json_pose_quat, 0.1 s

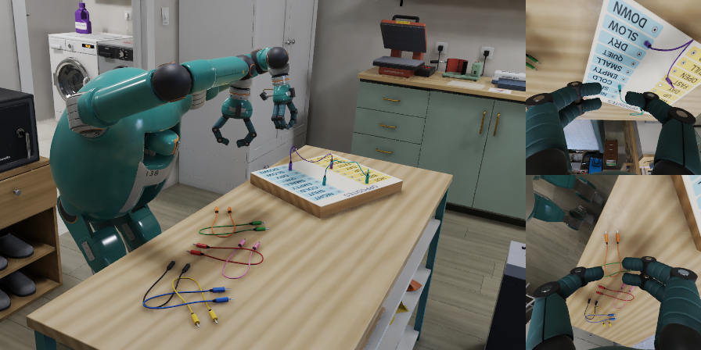R 380 47 219, -6 -5 -100, 81 58 -8, 22, tips 0 -21 130, 12 19 131, -12 19 131. L 435 306 226, 25 0 -97, 0 100 0, 29, tips 0 24 130, 12 -22 131, -12 -23 130. Base. Camera 1185 -1248 705, -44 82 -35, 87 49 6
{"right": {"position": [0.380, 0.047, 0.219], "rotation": [0.016, -0.454, -0.890, 0.038], "gripper": 0.022, "thumb": [0.000, -0.021, 0.130], "index": [0.012, 0.019, 0.131], "middle": [-0.012, 0.019, 0.131]}, "left": {"position": [0.435, 0.306, 0.226], "rotation": [0.124, 0.002, 0.992, 0.001], "gripper": 0.029, "thumb": [0.000, 0.024, 0.130], "index": [0.012, -0.022, 0.131], "middle": [-0.012, -0.023, 0.130]}, "base": [0.000, 0.000, 0.000]}

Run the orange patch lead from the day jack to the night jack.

{"right": {"position": [0.379, 0.047, 0.182], "gripper": 0.023, "thumb": [0.000, -0.021, 0.129], "middle": [-0.012, 0.019, 0.130]}, "left": {"middle": [-0.012, -0.022, 0.130]}}
